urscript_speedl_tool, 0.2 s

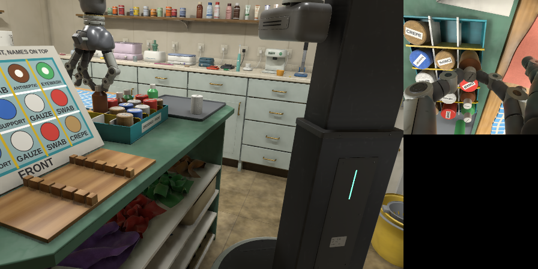R -321 160 902, 0 100 0, -97 0 25, 17, tips 0 -22 174, 30 94 176, 0 17 176, -30 97 176. Base. Camera 1109, 2 33 95, 100 -5 0

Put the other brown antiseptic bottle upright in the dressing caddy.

speedl(in_tool([-0.002, 0.001, 0.125, -0.02, -0.02, 0.00]), a=5)
rq_move(252)
set_thumb([0.000, 0.000, 0.000])
set_index([0.000, 0.000, 0.000])
set_middle([0.000, 0.000, 0.000])
set_ring([0.000, 0.000, 0.000])
set_base([0.000, 0.000, 0.00])
